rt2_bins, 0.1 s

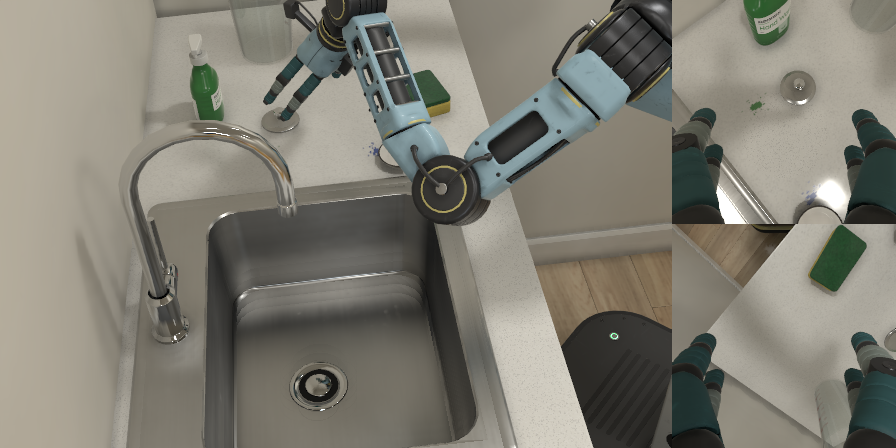R 570 21 1119, 0 0 -100, 0 100 0, 112, tips 19 -66 131, 19 66 131, -19 66 131, -19 -66 131. L 555 329 1031, 53 3 -85, 6 -100 0, 112, tips 19 66 131, 19 -66 131, -19 -66 131, -19 66 131. Camera -325 1186 1913, 50 -51 -70, -76 -64 -8

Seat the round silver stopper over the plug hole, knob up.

0 128 128 128 128 128 128 0 128 128 128 128 128 128 128 128 128 128 128 128 135 127 125 127 124 128 10 128 123 128 128 133 128 128 133 128 128 123 128
